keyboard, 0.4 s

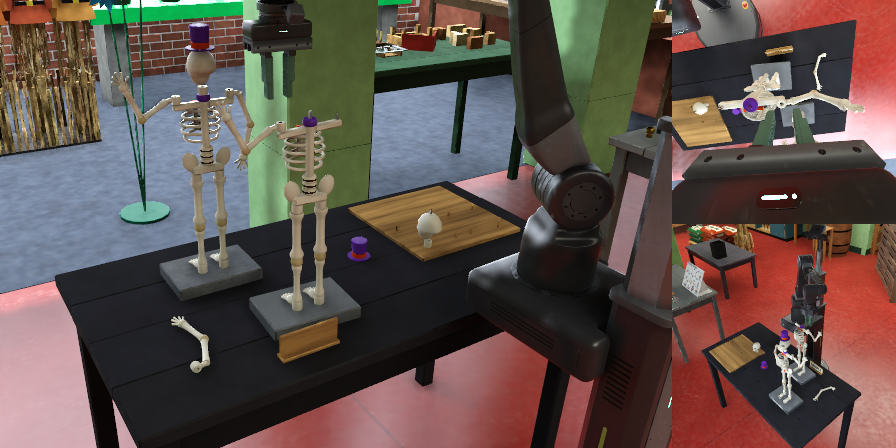R -93 316 1177, 0 100 0, -88 0 -48, 25. Base. Camera 814, 1 44 90, 100 -3 0

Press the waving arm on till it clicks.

> a2 f1 s1 B 0 -1 0.0
